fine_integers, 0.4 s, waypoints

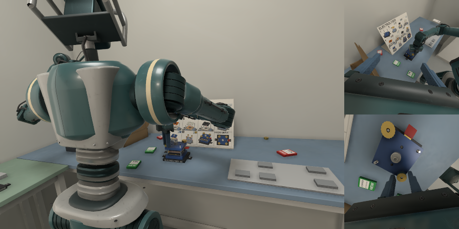R 384 -58 91, 0 0 -100, -71 -70 0, 33. L 330 230 428, 48 -67 -56, -85 -51 -12, 110. Base. Camera -403 -414 419, 91 36 -20, 35 -93 -8
38436,-5849,9079,-28913,12161,11,3325,33042,23047,42805,21262,-13007,12175,11000,0,0,0

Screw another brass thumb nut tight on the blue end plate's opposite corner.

38483,-5806,9085,-31363,-1118,30,3325,33040,23047,42813,21264,-13008,12176,11000,-3,11,2
